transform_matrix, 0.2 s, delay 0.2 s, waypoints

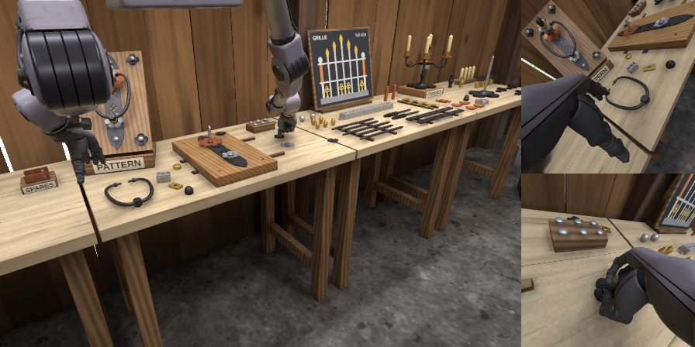R 435 -564 822, 17 18 -97, 70 -72 -1, 5, tips 15 31 108, 22 58 109, 5 43 72, -11 40 65, -27 37 58. L 160 220 973, 0 0 -100, -88 48 0, 96, tips 15 12 123, 26 -105 124, 5 -106 125, -16 -106 122, -40 -102 103. Base. Camera -742 254 1323, 77 -47 -43, -53 -85 -3
right matrix: 0.695 0.699 0.170 0.435 0.675 -0.715 0.183 -0.564 0.249 -0.012 -0.968 0.822; gripper: 0.005; thumb: 0.015 0.031 0.108; index: 0.022 0.058 0.109; middle: 0.005 0.043 0.072; ring: -0.011 0.040 0.065; little: -0.027 0.037 0.058
left matrix: -0.480 -0.878 0.001 0.160 -0.878 0.480 0.000 0.220 -0.001 -0.001 -1.000 0.973; gripper: 0.096; thumb: 0.015 0.012 0.123; index: 0.026 -0.105 0.124; middle: 0.005 -0.106 0.125; ring: -0.016 -0.106 0.122; little: -0.040 -0.102 0.103
base: 0.000 0.000 0.000

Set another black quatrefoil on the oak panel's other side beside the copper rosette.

right matrix: 0.694 0.699 0.171 0.435 0.675 -0.715 0.182 -0.564 0.250 -0.011 -0.968 0.845; gripper: 0.000; thumb: 0.016 0.036 0.107; index: 0.022 0.053 0.108; middle: 0.005 0.043 0.069; ring: -0.011 0.040 0.061; little: -0.027 0.037 0.056
left matrix: -0.472 -0.881 0.000 0.160 -0.881 0.472 0.001 0.220 -0.001 0.000 -1.000 0.974
